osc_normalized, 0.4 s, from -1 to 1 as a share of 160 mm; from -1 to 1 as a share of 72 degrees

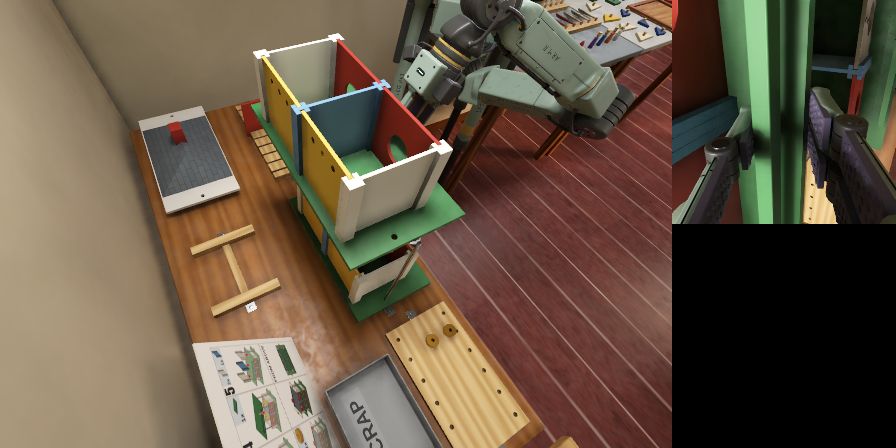R 622 -136 354, 31 -34 -89, -59 66 -46, 33. Base. Camera 1119 -164 771, -54 -7 -84, -23 97 7

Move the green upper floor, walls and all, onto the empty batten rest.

[0.271, -0.456, -0.027, 0.000, 0.000, 0.000, 1.00, 0.000, 0.000, 0.000]
